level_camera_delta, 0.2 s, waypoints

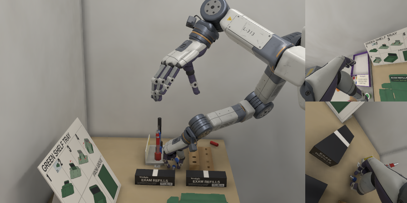R 82 702 1540, 4 96 29, -98 -1 18, 13, tips 15 27 124, 15 67 126, 7 43 74, -10 40 66, -22 39 59. L 60 267 1032, 0 100 0, 92 0 40, 96, tips 15 12 123, 21 -106 124, 4 -106 125, -13 -107 122, -28 -104 102. Base. Camera 718, 0 27 96, 100 0 0

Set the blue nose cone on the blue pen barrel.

R500499500516506498501t500499500i500501500m500500500r500500500l501500499 L500500500 B500500500
